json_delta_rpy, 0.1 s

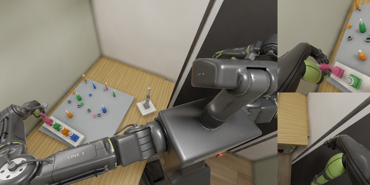R 285 -317 350, 0 0 -100, 96 29 0, 96, tips 15 -12 123, 21 106 124, 4 106 125, -13 107 122, -28 104 102. L 390 640 154, 0 -1 -100, -99 -13 0, 15, tips 20 -32 124, 24 -60 125, 5 -64 125, -10 -43 56, -22 -42 51. Base. Camera -83 285 848, 54 -22 -81, -31 -95 5

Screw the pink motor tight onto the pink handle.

{"left": {"grip": 0.35, "thumb": {"thumb_x": -1.9, "thumb_y": 9.0, "thumb_z": 0.1}, "index": {"index_x": -0.3, "index_y": -10.9, "index_z": 0.0}, "middle": {"middle_x": 0.2, "middle_y": -9.2, "middle_z": 0.1}, "ring": {"ring_x": 0.1, "ring_y": 2.2, "ring_z": 3.2}, "little": {"little_x": -0.4, "little_y": 1.0, "little_z": 1.0}}}
